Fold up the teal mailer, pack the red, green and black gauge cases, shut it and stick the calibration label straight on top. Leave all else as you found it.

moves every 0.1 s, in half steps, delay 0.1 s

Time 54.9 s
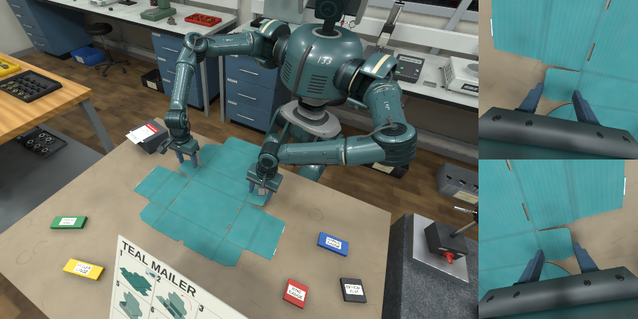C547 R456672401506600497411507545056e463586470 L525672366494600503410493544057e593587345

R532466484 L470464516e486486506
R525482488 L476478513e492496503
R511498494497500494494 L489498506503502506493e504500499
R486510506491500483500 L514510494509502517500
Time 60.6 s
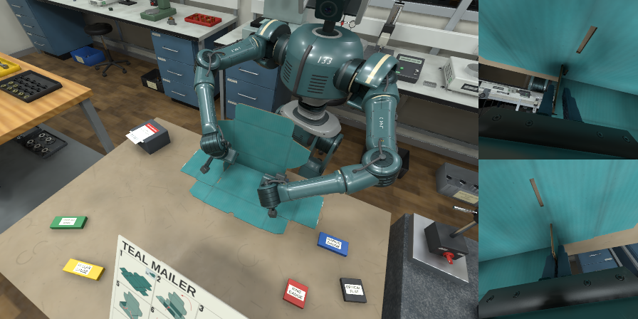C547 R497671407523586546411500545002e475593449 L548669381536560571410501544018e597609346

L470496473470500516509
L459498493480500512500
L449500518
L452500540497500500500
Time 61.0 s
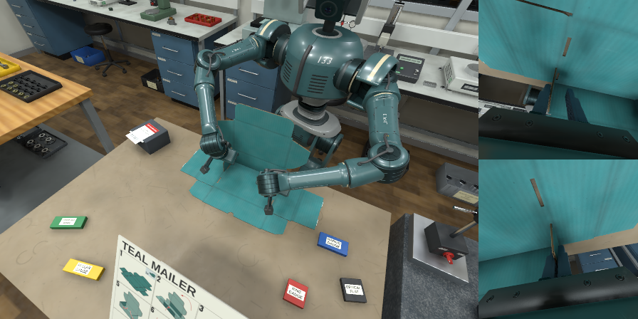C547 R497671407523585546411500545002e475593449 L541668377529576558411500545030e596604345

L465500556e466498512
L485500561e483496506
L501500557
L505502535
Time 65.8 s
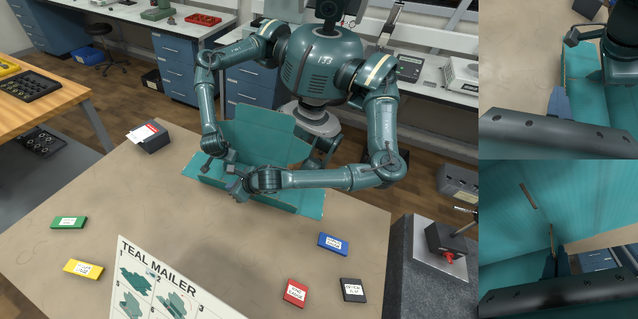C547 R497671407523585547411500545002e475593450 L497660367445573542549487586000e600612346

L525536569507506496500
L522542555
L513530530503504497500
L500504497501502499500
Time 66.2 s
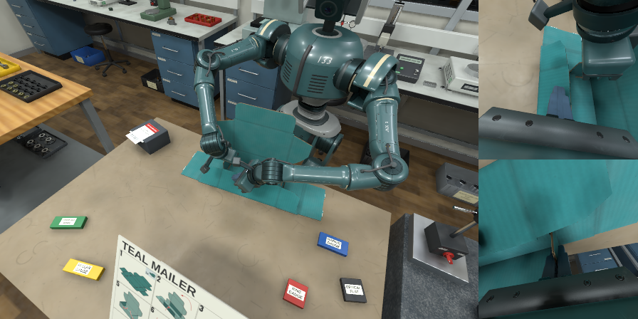C547 R497671407523585546411500545002e475593450 L501666379447572546551483585000e603615347

L487480465499500499500
L479458432496496499500
L485446412494496500500
L503448411493498496510
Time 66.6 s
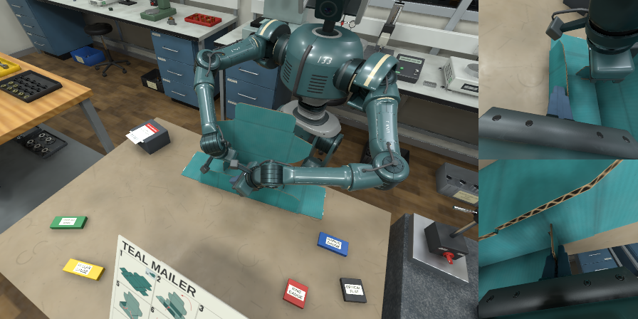C547 R497671407523585547411500545002e475593450 L499660370447573544550484585000e602613346

L533462418489498483507
L561480431483500466511
L591500447475500448500e508438489
L611512455468500435516
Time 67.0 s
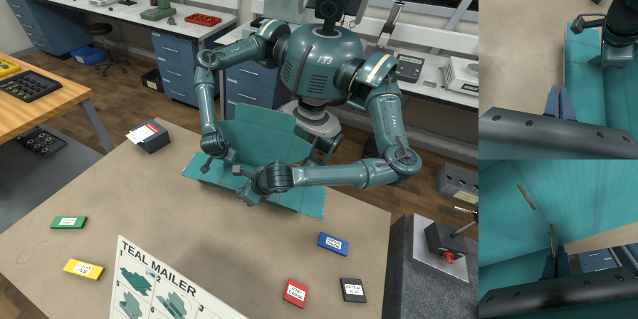C547 R497671407523585547411500545002e475593450 L509653354460584536547485587009e604605344

L621512459465502432500
L621510459465502432507
L620506461467502431500
L599504468471502441500
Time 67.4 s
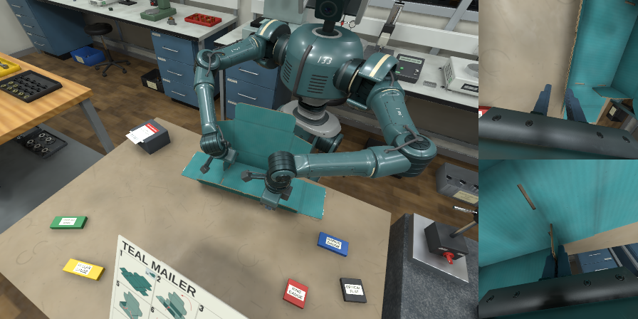C547 R497671407523585547411500545002e475593450 L534655346506599513540485591028e605594343

L555502481483500466500
L520502494
hold
hold
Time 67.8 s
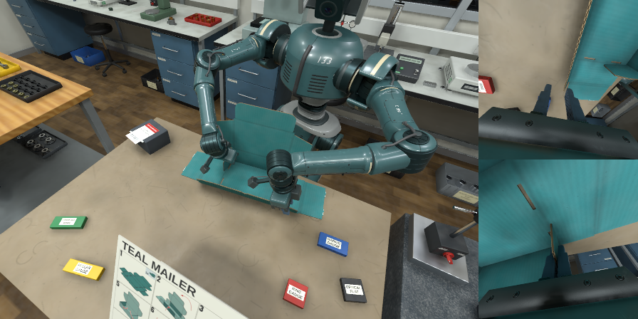C547 R497671407523585547411500545002e475593450 L545655343527596503537486592028e603591343

L499502499
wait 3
L497502500
L496504499
hold
hold
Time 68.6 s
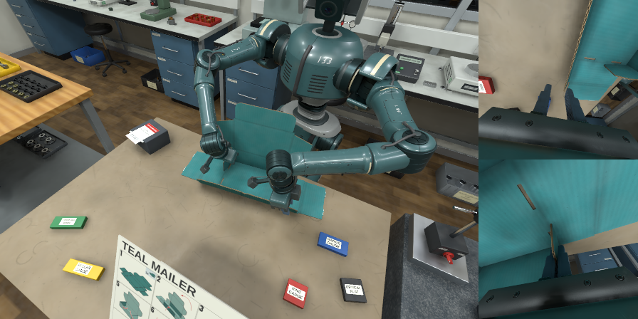C547 R497671407523585547411500545002e475593450 L545656343527596503537486592028e603591343

hold
L510524513500496500500
L517550525500494500492
L517558528
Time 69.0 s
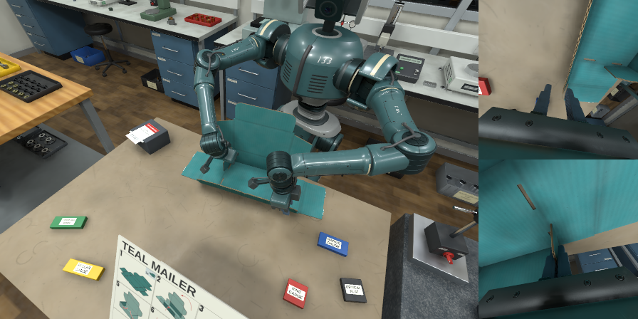C547 R497671407523585546411500545002e475593450 L546659345527596504535486593028e603591343

L510550524497498500487
L507532518494498503500
L506512517490500504489
L506504517489500506500e507490499
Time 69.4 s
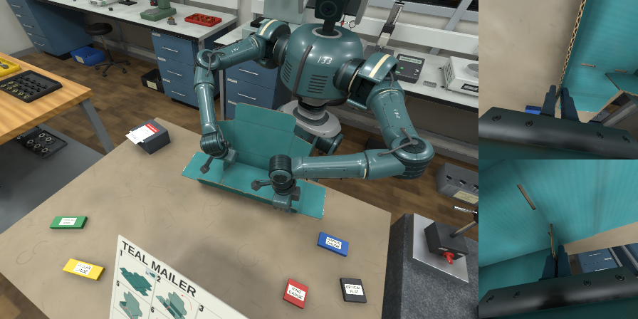C547 R497671407523585546411500545002e475593450 L548667350526597501534490593010e605596343

L506506514487494504500
L504510516490464502500
L505510524494434500500
L500510528496420499500
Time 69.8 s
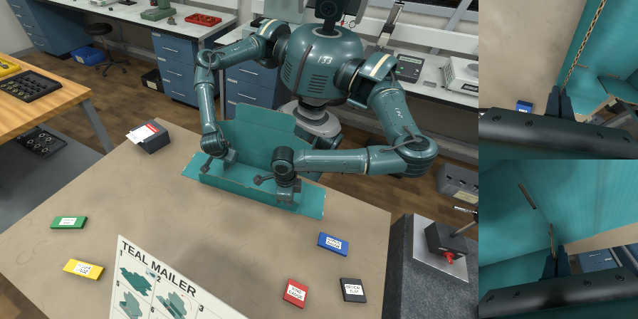C547 R497671407523586546411500545002e475593450 L549666354525597499518496598002e606594342

L496510530499418499500
L492510531499418499500
L486510531500418497500e500504500
L479510530500418497500e500502500
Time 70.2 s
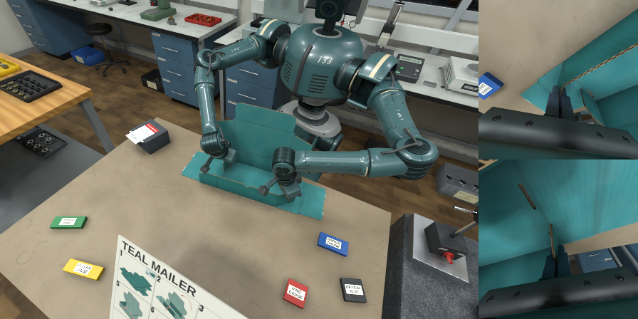C547 R497671407523586546411500545002e475593450 L549666361522597512459498591002e607596342

L476510527500418497500
L472510526501420496500
L471508524504424496510
L475506517513444490508
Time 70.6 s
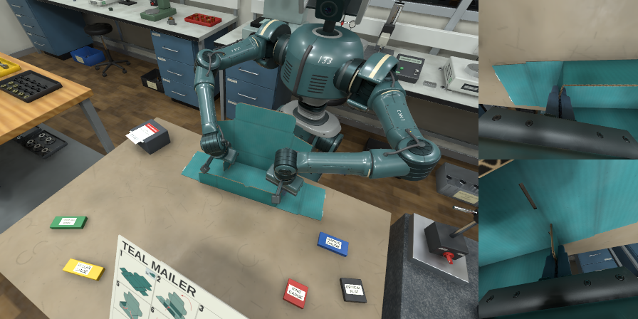C547 R497671407523586546411500545002e475593450 L544666365512597523414499552003e609597342

R499512499 L482500507524466487517
L489492497532484487500
L496494496535496487522
L506512506528502488500
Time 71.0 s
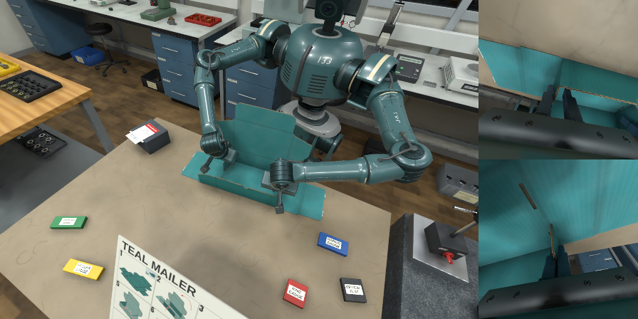C547 R497671407523586546411500545002e475593450 L541666367514589543405500531024e606600343

L513530518520506494506
L516540524511504497500
L513536521506502497494
L509524525503502500500
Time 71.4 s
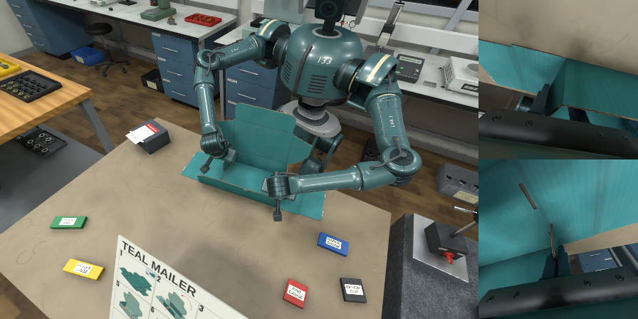C547 R497671407523586546411500545002e475593450 L544672370519582554406500534034e604605344

L509512531500502500480
L509510534500500500500
L506510531501500499489
L502512521
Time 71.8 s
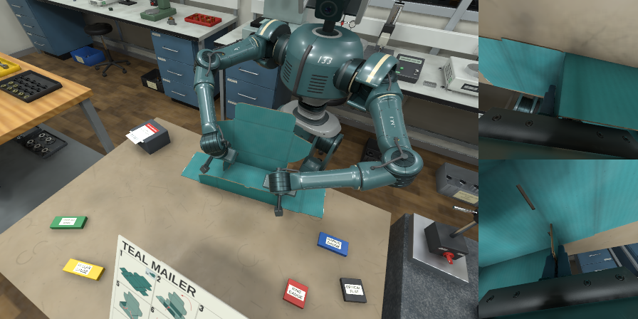C547 R497671407523586546410500544002e475593450 L545673376518583553406499534011e606606344

L500510514504502499495
L500510511504502499495
hold
hold
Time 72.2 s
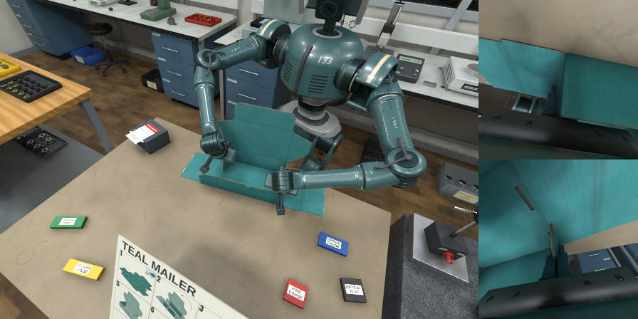C547 R496672407522586547410499544002e475593450 L546673376516583553405498532006e608606344

hold
hold
R501506490494502500512 L500506506501504496490
R500500486497500500516 L500502500500502500500
R496492479506492497500
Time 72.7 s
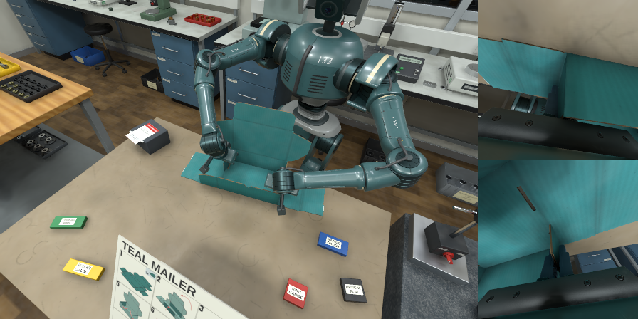C547 R496672407522586546410500544011e475593450 L546673376515583554405497531003e609606344

R495488473515484493507 L499502499500502500500
R501488467520482491500
R510490470518482493507
R531494477511488497500
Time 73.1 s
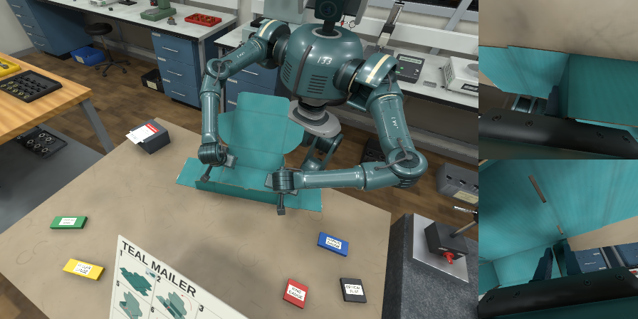C547 R496669401521579558406500534027e484597441 L546673376515583553405497531003e609606344

R549500487
R558502504500500500500
R558500521
R547500532
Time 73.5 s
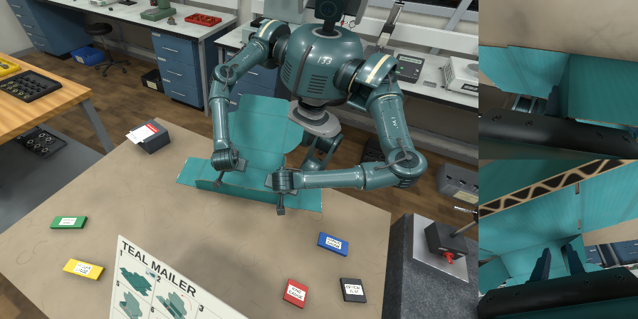C547 R506668400520577561405500530030e490599436 L546673376516583553405497532003e608606344

R534502536
R519500527
R506494506497502500495 L501502499
R500470475476506502500e479456516 L511502491501504501500
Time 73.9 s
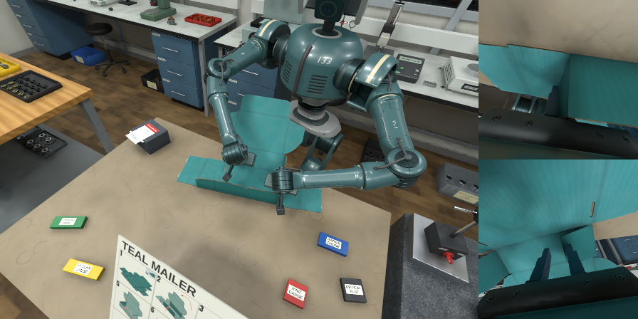C547 R513668406520577561405500531030e485596440 L546673376516583553405498532003e608606344

R494444449453510505489 L522502483501508501500
R472436437444514509500 L529502478500510500500
R448450436444516509492 L529502478500510500500
R423466436448516508500 L527502478500510497500
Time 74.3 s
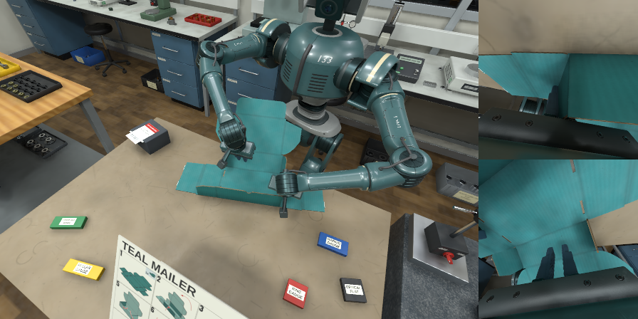C547 R509657395519593531407507537011e479584446 L550673373518583552407496538003e611605343

R409478436452516506493 L527502478500510497500
R407492435460516506500 L532502476500512497500
R424508437470516505500 L532502476500512497500
R473532451483510503500 L522502483500508497500
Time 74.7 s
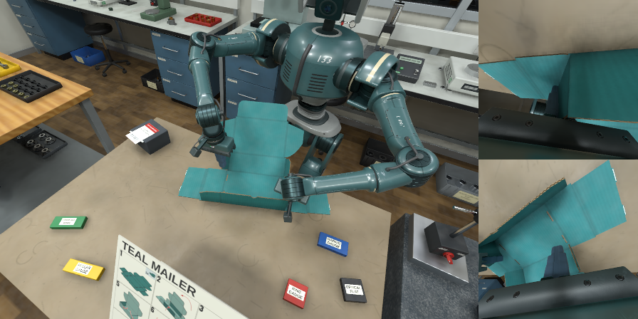C547 R490654382516599497412516544000e471580456 L556673368522583551411496546003e614605343

R517552469
R535556487
R527548498
R514528503
